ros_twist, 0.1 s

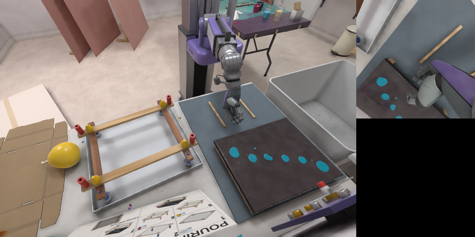R 695 -203 96, 93 5 -37, -37 -9 -93, 33, tips 15 24 122, 21 72 123, 4 72 123, -12 72 120, -28 74 108. Base. Camera 1040 -566 639, -62 19 -76, 33 94 -3

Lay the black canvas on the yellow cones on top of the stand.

twist: {linear: {x: 0.002, y: 0.011, z: -0.104}, angular: {x: 0.11, y: 0.08, z: -0.22}}
gripper: {position: 0.034}
thumb: {thumb_x: 0.000, thumb_y: 0.000, thumb_z: 0.000}
index: {index_x: 0.000, index_y: 0.000, index_z: 0.000}
middle: {middle_x: 0.000, middle_y: 0.000, middle_z: 0.000}
ring: {ring_x: 0.000, ring_y: 0.000, ring_z: 0.000}
little: {little_x: 0.000, little_y: 0.000, little_z: 0.000}
cmd_vel: {linear: {x: 0.000, y: 0.000}, angular: {z: 0.00}}
